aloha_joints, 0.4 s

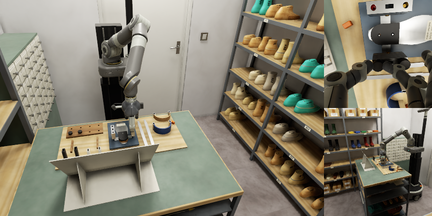R joints -34 53 -44 90 24 65 146, 666 45 126, -1 0 -100, -99 13 1, 18, tips 0 -22 176, 30 95 176, 0 19 178, -30 95 176. Torso joints 863. Base. Camera 1594 -71 858, -80 25 -55, 27 96 4
[-0.593, 0.920, -0.772, 1.564, 0.425, 1.142, 2.544, 0.12, 0.000, -0.022, 0.176, 0.030, 0.095, 0.176, 0.000, 0.019, 0.178, -0.030, 0.095, 0.176, 0.863, 0.000, 0.000, 0.000]

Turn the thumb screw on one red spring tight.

[-0.596, 0.920, -0.775, 1.564, 0.425, 1.144, 2.551, 0.18, 0.000, -0.028, 0.176, 0.030, 0.095, 0.176, 0.000, 0.025, 0.178, -0.030, 0.095, 0.176, 0.863, 0.000, 0.000, 0.000]
